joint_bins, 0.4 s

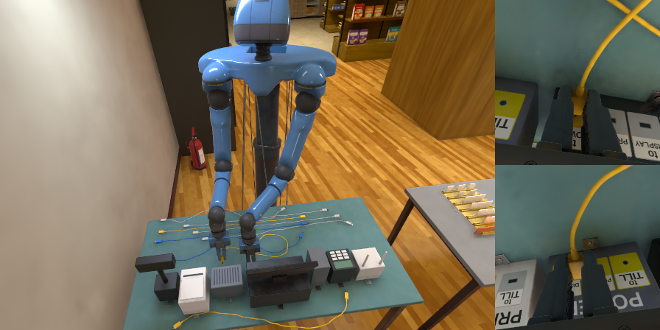R joints -9 15 79 3 -72 -9, 603 -123 83, 36 11 -93, -29 96 0, 14. L joints -28 23 61 -16 -69 48, 593 15 49, 36 11 -93, -29 96 0, 14. Torso joints 802. Base. Camera 1207 168 1195, -75 -17 -64, -19 98 -5

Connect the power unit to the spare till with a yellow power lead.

128 130 124 128 129 128 0 133 137 111 126 139 126 1 128 128 128 128
